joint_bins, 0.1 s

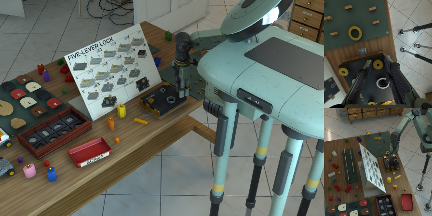R joints 91 111 -76 138 -66 83 152, 518 -88 865, 0 0 -100, -97 24 0, 31. Torso joints 582. Base. Camera -488 1015 1960, 56 -54 -63, -70 -71 0

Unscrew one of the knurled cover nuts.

128 127 128 128 128 129 123 29 128 128 128 128
